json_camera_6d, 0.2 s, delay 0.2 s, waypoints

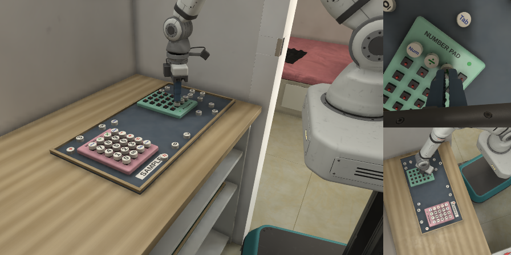R -48 -103 994, -4 86 50, 21 50 -84, 5. Base. Camera 482, 4 -86 -51
{"arm": {"position": [-0.048, -0.103, 0.994], "rotation": [0.977, -0.076, 0.199, 0.210, 0.498, -0.841], "gripper": 0.005}, "base": [0.000, 0.000, 0.000]}

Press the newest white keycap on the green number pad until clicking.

{"arm": {"position": [-0.048, -0.092, 1.000], "rotation": [0.976, -0.081, 0.204, 0.217, 0.505, -0.835], "gripper": 0.007}, "base": [0.000, 0.000, 0.000]}
